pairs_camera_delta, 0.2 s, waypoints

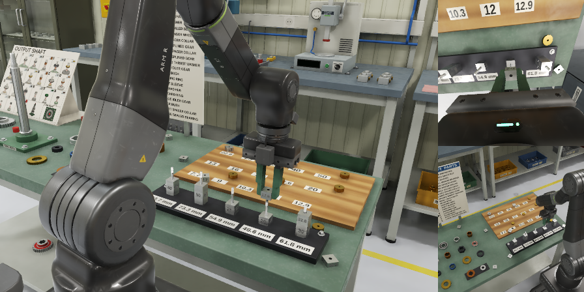R 106 96 810, -2 93 36, 87 20 -46, 23. Base. Camera 468, 2 -93 -37

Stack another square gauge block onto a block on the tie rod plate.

position x=-1 y=+8 z=+3 grip=-23 | base forward=+0 left=+0 turn_left=+0.0
